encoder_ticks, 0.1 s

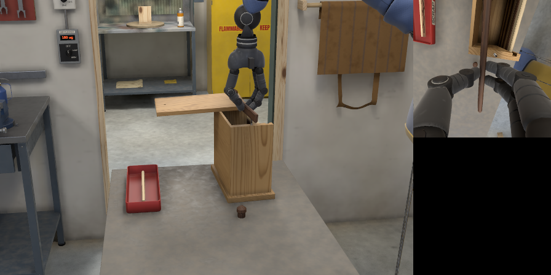R joints 124 25 -115 114 -70 23 -23, 677 -61 336, 1 -2 -100, -94 -34 0, 5, tips 0 -14 176, 15 14 178, -15 14 178. Torso joints 792. Base. Camera 668 1509 797, 8 -94 -34, -100 -8 -1
3455,2331,742,3348,1250,2308,1782,5,0,-14,176,15,14,178,-15,14,178,792,0,0,2048

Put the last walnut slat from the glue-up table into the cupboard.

3473,2383,732,3387,1233,2310,1794,0,0,0,171,15,3,173,-15,3,173,792,0,0,2048
